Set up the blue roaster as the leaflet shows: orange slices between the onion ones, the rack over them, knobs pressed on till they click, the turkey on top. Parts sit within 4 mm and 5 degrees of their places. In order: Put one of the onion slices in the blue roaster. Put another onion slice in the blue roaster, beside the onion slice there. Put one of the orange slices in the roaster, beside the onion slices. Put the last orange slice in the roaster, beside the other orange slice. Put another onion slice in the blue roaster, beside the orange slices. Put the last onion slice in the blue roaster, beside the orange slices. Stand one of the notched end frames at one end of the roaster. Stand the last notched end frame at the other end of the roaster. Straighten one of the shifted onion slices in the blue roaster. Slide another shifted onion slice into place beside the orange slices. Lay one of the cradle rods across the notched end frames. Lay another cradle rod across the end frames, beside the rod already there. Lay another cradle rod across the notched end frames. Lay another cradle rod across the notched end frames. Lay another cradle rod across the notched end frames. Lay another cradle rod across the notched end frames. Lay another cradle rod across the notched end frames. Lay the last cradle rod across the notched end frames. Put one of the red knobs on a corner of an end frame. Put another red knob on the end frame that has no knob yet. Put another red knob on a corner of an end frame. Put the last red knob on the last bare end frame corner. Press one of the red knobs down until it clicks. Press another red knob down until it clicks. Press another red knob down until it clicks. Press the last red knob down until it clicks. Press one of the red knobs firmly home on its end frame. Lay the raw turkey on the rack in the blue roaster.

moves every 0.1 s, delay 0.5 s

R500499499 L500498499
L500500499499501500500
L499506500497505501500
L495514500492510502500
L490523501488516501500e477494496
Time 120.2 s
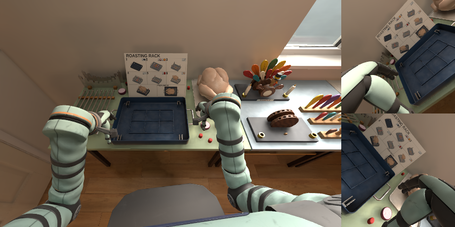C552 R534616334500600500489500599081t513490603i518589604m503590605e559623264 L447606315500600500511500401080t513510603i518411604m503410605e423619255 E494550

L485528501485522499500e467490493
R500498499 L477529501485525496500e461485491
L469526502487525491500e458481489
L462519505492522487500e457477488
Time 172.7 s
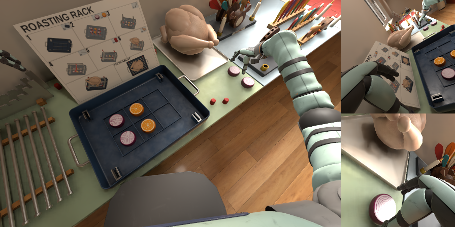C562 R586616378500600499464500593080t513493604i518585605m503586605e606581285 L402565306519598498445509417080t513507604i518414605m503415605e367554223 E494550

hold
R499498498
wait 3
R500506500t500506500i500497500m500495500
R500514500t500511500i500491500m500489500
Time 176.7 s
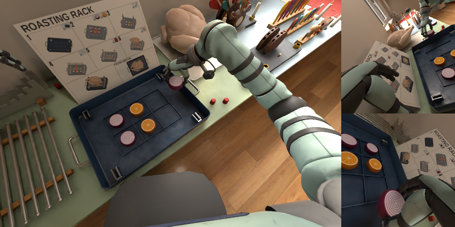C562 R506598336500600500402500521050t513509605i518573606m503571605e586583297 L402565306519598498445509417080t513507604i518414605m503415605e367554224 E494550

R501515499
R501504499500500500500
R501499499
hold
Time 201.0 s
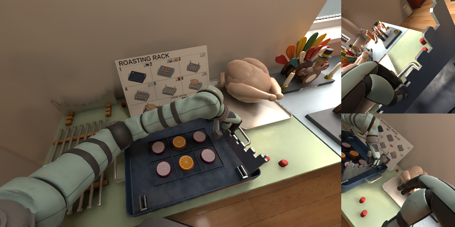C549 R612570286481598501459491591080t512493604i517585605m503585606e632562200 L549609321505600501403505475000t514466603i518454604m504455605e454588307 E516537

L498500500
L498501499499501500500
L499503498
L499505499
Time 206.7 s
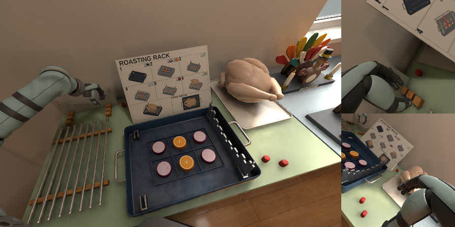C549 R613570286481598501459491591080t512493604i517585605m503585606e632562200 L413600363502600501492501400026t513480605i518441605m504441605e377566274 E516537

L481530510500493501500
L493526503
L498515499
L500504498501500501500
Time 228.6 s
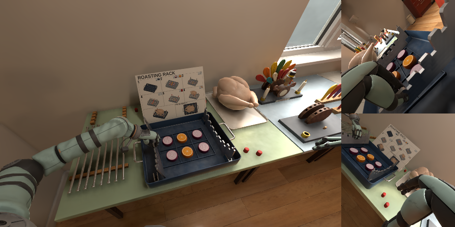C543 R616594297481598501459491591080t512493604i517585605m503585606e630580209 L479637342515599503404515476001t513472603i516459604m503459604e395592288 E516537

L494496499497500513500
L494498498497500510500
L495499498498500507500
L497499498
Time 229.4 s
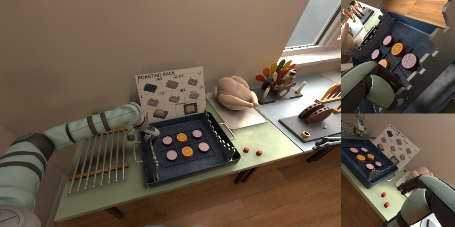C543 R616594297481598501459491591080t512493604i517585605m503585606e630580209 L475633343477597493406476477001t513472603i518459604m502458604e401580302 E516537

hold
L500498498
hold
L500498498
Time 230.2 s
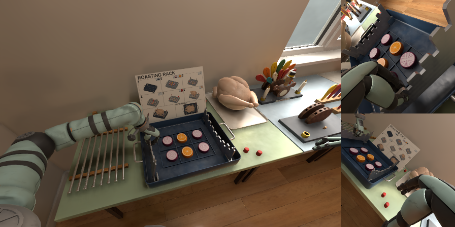C543 R616594297481598501459491591080t512493604i517585605m503585606e630580209 L474634342475597493406474477001t513472604i518459604m505458605e402580303 E516537

L498498499504499494500
L497497499505498491500
L497497498506497489500
L497498498506498490500
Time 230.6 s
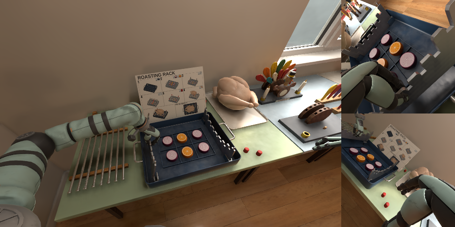C543 R616594297481598501459491591080t512493604i517585605m503585606e630580209 L475634342475597493406474477001t512472604i518459604m505458605e402580303 E516537

L497498499505499493500
L499498500502499496500
hold
L500498499
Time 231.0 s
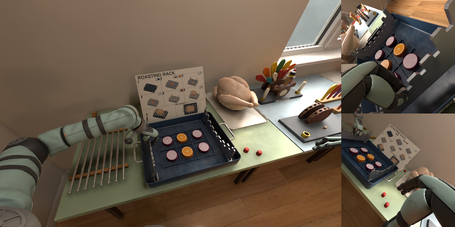C543 R616594297481598501459491591080t512493604i517585605m503585606e630580209 L474634342485599498405486473001t512472604i518459604m505458605e398581299 E516537

Lt502480492m499508494
hold
L499499498497500499500
L500500497494500499500
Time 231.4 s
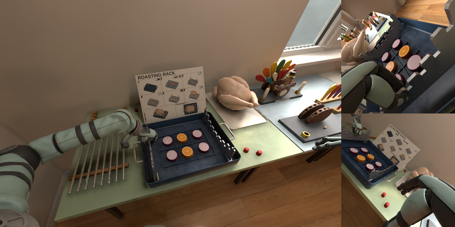C543 R616594297481598501459491591080t512493604i517585605m503585606e630580210 L474634343495600503404496471001t512472604i518459604m505458605e394583294 E516537

L500503498496499499500
L500506499
L499504500500500500500
L498502501
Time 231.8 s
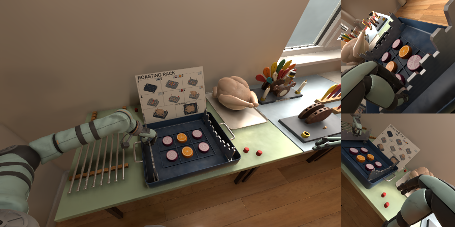C543 R616594297481598501459491591080t512493604i517585605m503585606e630580209 L474634342495600503404496471001t512472604i518459604m502459604e394583294 E516537

L499500502
L499499503
L499501501502500500500
L500503499503500501500
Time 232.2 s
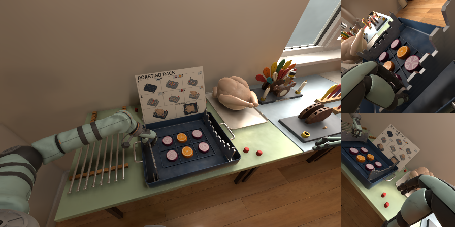C543 R616594297481598501459491591080t512493604i517585605m503585606e630580209 L474637342496600497405496471001t513472604i518459604m502459603e395584294 E516537

L500505498503500501500
L499508497
L499511497501500501500
L499514496501500501500
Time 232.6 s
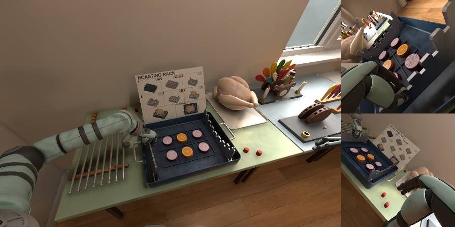C543 R616594297481598501459491591080t512493604i517585605m503585606e630580210 L474637343496600498404496471000t513472604i518459604m502459603e395585295 E516537

L499516497m502505498
L498516497
L498511497
L498507498
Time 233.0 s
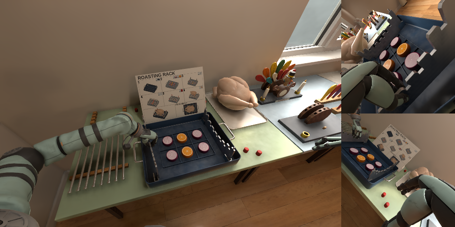C543 R616594298481598501459491591080t512493604i517585605m503585606e630580210 L474639344495600502405496470000t512473604i518460604m502460602e395586295 E516537

hold
L498506498
L498504498
L498495498t504479492m499504498
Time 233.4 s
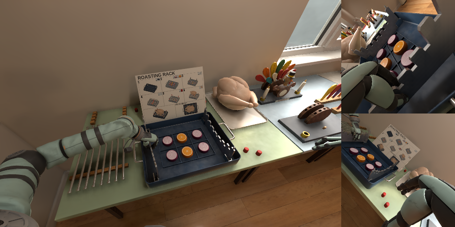C543 R616594298481598501459491591080t512493604i517585605m503585606e630580210 L474643343495600503405496470000t511473604i518460604m504460603e396588294 E516537

L498485498
L499476499
R499498498 L499474499501500500500t504479492m501506497
L500483498
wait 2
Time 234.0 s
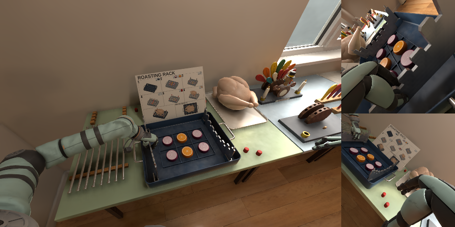C543 R616594298481598501459491591080t512493604i517585605m503585606e630580210 L474641342494600502405495470001t512473604i518460604m504459603e396588293 E516537

hold
hold
L500499499503501500500
L500500498506501500500
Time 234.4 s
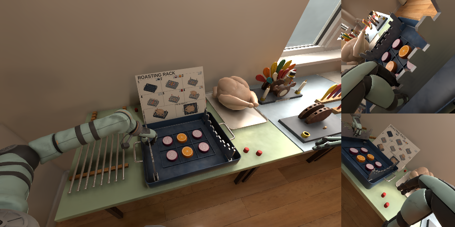C543 R616594298481598501459491591080t512493604i517585605m503585606e630580210 L474634342494600503405495470001t512473604i518460604m504459604e394583294 E516537

L500502498509501500500
L500503498511501501500
L500503498510500501500
L500502498507500500500
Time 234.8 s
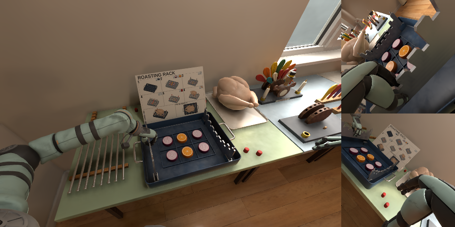C543 R616594297481598501459491591080t512493604i517585605m503585606e630580209 L474634342494600504405496471001t512473604i518460604m504459604e394583294 E516537

hold
Lt505479492i498514493
hold
hold
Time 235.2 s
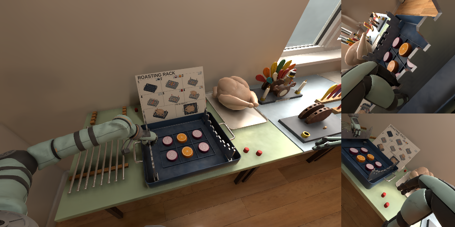C543 R616594298481598501459491591080t512493604i517585605m503585606e630580210 L474636342494598518404499472001t512473604i518460604m504459604e393585292 E516537

L499499499498500500500
L499500499496500500500
L500500499493501499500
L500501499491501498500
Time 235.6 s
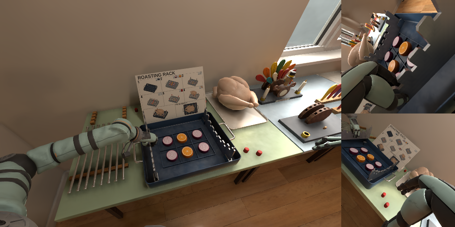C543 R616594298481598501459491591080t512493604i517585605m503585606e630580210 L474637342494597522404500472001t512473604i518460604m504459604e392587290 E516537

L499500499493500498500
L499499498495500499500
hold
L500498499
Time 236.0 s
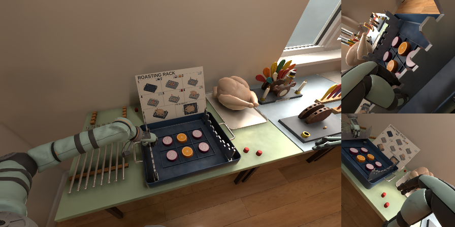C543 R616594298481598501459491591080t512493604i517585605m503585606e630580210 L474637342494598519404499472001t513473604i518460604m504459604e393587291 E516537

hold
hold
L500499498497500498500
L500501497495501497500
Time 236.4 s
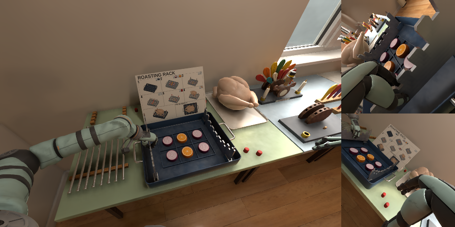C543 R616594297481598501459491591080t512493604i517585605m503585606e630580209 L474638342496600507404499473001t513473604i518460604m504459604e394586292 E516537

L500504497
L500505498498500499500
L499504500
L499502502
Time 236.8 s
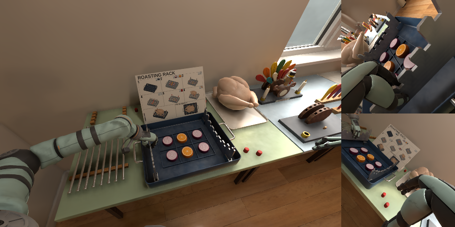C543 R616594298481598501459491591080t512493604i517585605m503585606e630580210 L474639342497600507404499473001t513473604i518460604m504459604e394586292 E516537

L499500502501500500500
L499499502
hold
hold
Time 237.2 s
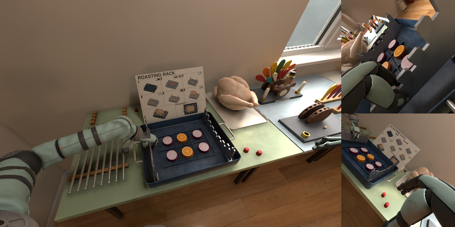C543 R616594298481598501459491591080t512493604i517585605m503585606e630580210 L475641341499600502404500473001t513473604i518460604m504459604e394587292 E516537

hold
L499499500502500500500
L499500500503500501500
L499501499503500501500
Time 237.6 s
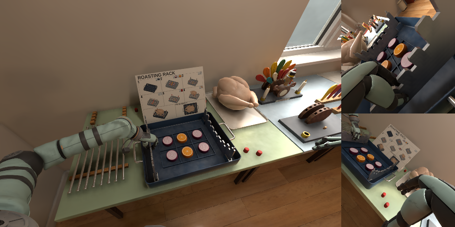C543 R616594298481598501459491591080t512493604i517585605m503585606e630580210 L474642342500600502404500473001t513473604i518460604m504459604e395588292 E516537

L499502499
L499503500502500500500
L499503499503500501500t505479492i498514492
L499504499
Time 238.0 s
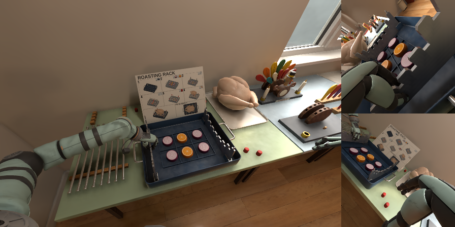C543 R616594298481598501459491591080t512493604i517585605m503585606e630580210 L474643342499600504404501473001t513473604i518460604m504459604e395588292 E516537

L500507499501500500500
L500508499501500500500
L499507499
L499504499
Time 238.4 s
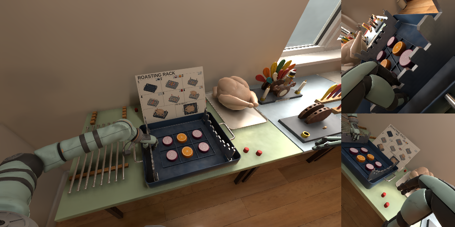C543 R616594298481598501459491591080t512493604i517585605m503585606e630580210 L474645342499600507404501473001t514473604i518460604m504459604e395589291 E516537

hold
hold
L500499499t503483494i499510495m500504498
Lt501494498i500504498m500501499
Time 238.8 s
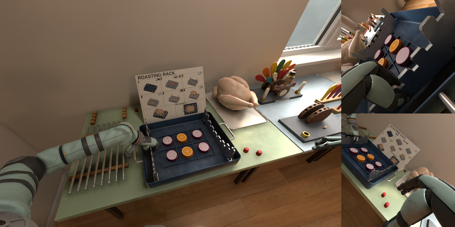C543 R616594298481598501459491591080t512493604i517585605m503585606e630580210 L474648342498600509404500473001t514473604i517460604m504459604e395591290 E516537

L499498499t500501500i499500500m500499500
Lt500501500i498499500m500499500
Lt500501500i499498500m500498500
Lt500502500i500498500m500498500
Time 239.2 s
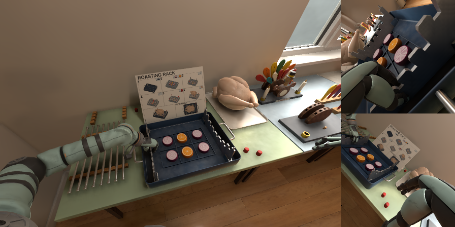C543 R616594298481598501459491591080t512493604i517585605m503585606e630580210 L474649342498600509404500473001t513473604i517460604m504459604e396592290 E516537

Lt500505500i500492500m500492500
Lt500509500i500484500m500485501
Lt500513500i500480501m500484501
Lt500516500i500479501m500482501
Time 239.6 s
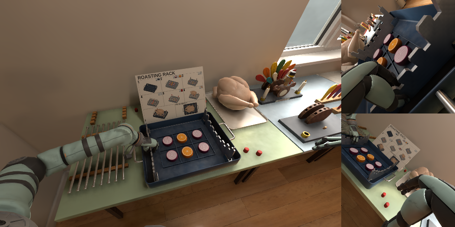C543 R616594298481598501459491591080t512493604i517585605m503585606e630580210 L474649342498600509404500473004t513475604i518459604m504458604e396592290 E516537

Lt500517500i500480501m500480501
Lt500518500i500481500m500479500
Lt500515499i500485500m500482500
Lt500509499i500490500
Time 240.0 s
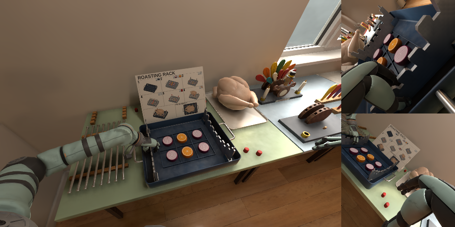C543 R616594298481598501459491591080t512493604i517585605m503585606e630580210 L474649342498600509404500473022t513482604i517447604m504447604e396592290 E516537

Lt500508498
Lt500509498
Lt500510497
L497496498t500511497
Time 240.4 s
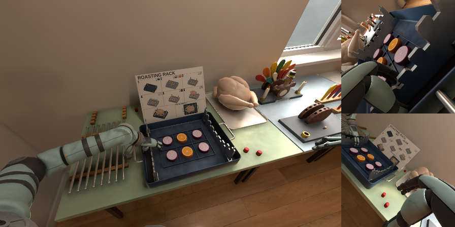C543 R616594298481598501459491591080t512493604i517585605m503585606e630580210 L474649342498600509404500473067t513501605i518421606m504422606e396592290 E516537

L496493498t500512496
L495487498t500513496
L495481499t500514495
L495477499t500516495
L496475499500499500500t499518494
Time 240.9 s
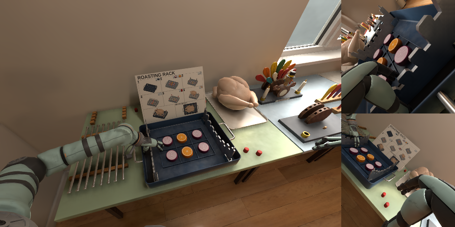C543 R616594297481598501459491591080t512493604i517585605m503585606e630580210 L474649342498600509404501473075t513503605i518416606m504414605e395592290 E516537

L500477502500495500500t499519493
L504481506499491500500t499519493
L510487510498487499500t500497501
L515492513498484499500t500490505e515510509
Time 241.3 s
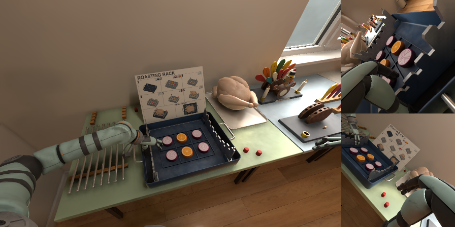C543 R616594297481598501459491591080t512493604i517585605m503585606e629580209 L474644342498600509404501473074t513502606i518416606m504414605e393589290 E516537

L517494514498482499500
L516493514499481499500t500494503
L515494513499481499500t500497501
L515494512499482498500
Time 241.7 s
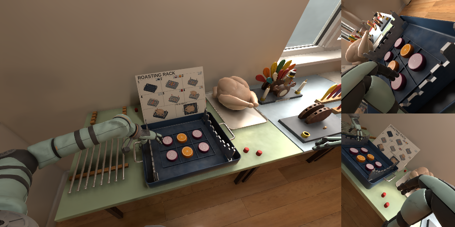C543 R616594298481598501459491591080t512493604i517585605m503585606e630580210 L474636343498600509405501468080t513516601i518416606m504414605e393585293 E516537

L516494513499482498500
L515497513498482499500
L514510512499483499500
L512525510499486499500
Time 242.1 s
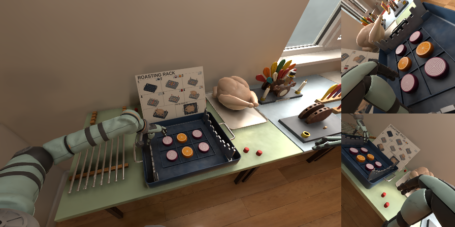C543 R616594298481598501459491591080t512493604i517585605m503585606e630580210 L482633349498600505418501443080t513509604i518416606m504414605e400589297 E516537

L507528505500492499500
L501524501
L499514499501499500500
hold
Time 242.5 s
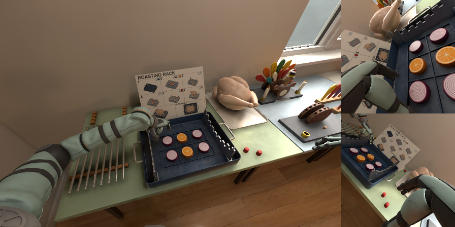C543 R616594298481598501459491591080t512493604i517585605m503585606e630580210 L489631355499600501437500422079t513507604i518416606m504414605e410592301 E516537

L499500499
L499499499
hold
hold
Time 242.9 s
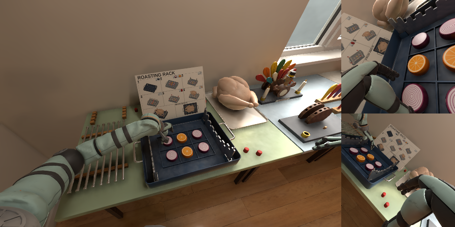C543 R616594297481598501459491591080t512493604i517585605m503585606e630580209 L493642358500600500449500414079t513507604i518416606m504414605e416599300 E516537

hold
hold
hold
L499498500
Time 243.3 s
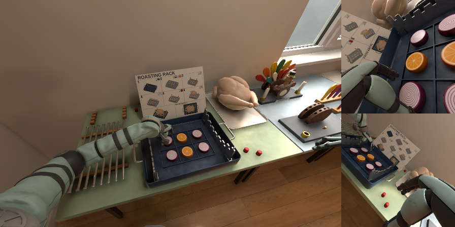C543 R616594298481598501459491591080t512493604i517585605m503585606e630580210 L493644358500600500449500414079t513507604i518416606m504414605e417600300 E516537

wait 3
L499507499t500495500i500502500m500505500
L500515499t500489500i500508500m500511500
L501516499t500489500i500508499m500512500
L500514499t500490500m499512500
L499508499t500496500i500506499m499505500
L499502499t500496500i500504500m499500500
